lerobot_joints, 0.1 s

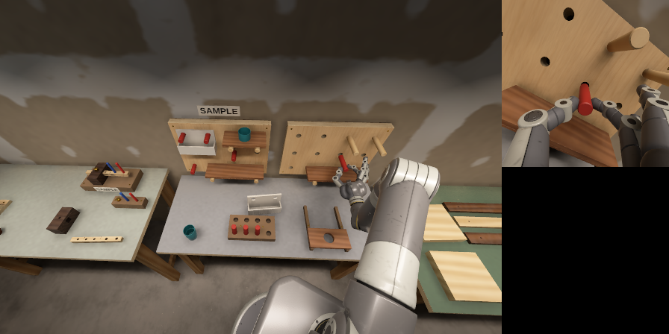R joints 2 72 -6 99 3 -103 101, 791 59 277, 90 43 2, 37 -78 50, 17, tips 0 -22 175, 30 98 176, 0 19 178, -30 96 176. Torso joints 951. Base. Head 28 50. Camera 8 193 1046, 57 30 -77, 47 -88 0
{"j1.pos": 2.2, "j2.pos": 71.6, "j3.pos": -5.6, "j4.pos": 98.9, "j5.pos": 2.7, "j6.pos": -102.7, "j7.pos": 101.3, "grip.pos": 11, "thumb_x.pos": 0.0, "thumb_y.pos": -22.1, "thumb_z.pos": 174.9, "index_x.pos": 30.3, "index_y.pos": 97.8, "index_z.pos": 175.7, "middle_x.pos": 0.0, "middle_y.pos": 18.6, "middle_z.pos": 177.7, "ring_x.pos": -30.3, "ring_y.pos": 95.8, "ring_z.pos": 175.6, "t1.pos": 950.7, "forward.pos": 0.0, "left.pos": 0.0, "turn_left.pos": 0.0, "pan.pos": 28.0, "tilt.pos": 50.1}

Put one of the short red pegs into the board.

{"j1.pos": 2.1, "j2.pos": 71.7, "j3.pos": -5.6, "j4.pos": 98.5, "j5.pos": 2.6, "j6.pos": -102.4, "j7.pos": 101.2, "grip.pos": 2, "thumb_x.pos": 0.0, "thumb_y.pos": 7.0, "thumb_z.pos": 161.4, "index_x.pos": 30.3, "index_y.pos": 97.7, "index_z.pos": 175.8, "middle_x.pos": 0.0, "middle_y.pos": -25.5, "middle_z.pos": 151.9, "ring_x.pos": -30.3, "ring_y.pos": 95.5, "ring_z.pos": 175.8, "t1.pos": 950.7, "forward.pos": 0.1, "left.pos": 0.0, "turn_left.pos": 0.0, "pan.pos": 28.0, "tilt.pos": 50.1}
